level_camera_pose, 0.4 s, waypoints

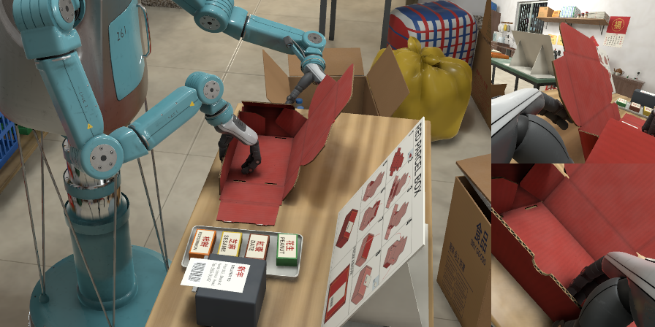R -25 999 1499, -19 98 1, 98 19 -4, 31, tips 15 24 124, 21 69 125, 4 71 126. L 141 951 1686, -52 52 -67, -71 18 69, 80, tips 15 0 125, 21 -95 126, 4 -95 125. Base. Camera 1020, 0 55 83, 100 0 0
R494750625481598501598519496031t500500500i500500500m500500500 L535738671448552433429518569080t500500500i500500500m500500500 B500500500

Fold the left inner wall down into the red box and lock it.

R493753625478598501597522496040t500503499i501519502m501503502 L531736670452555432439535572036t501470498i500518500m500511499
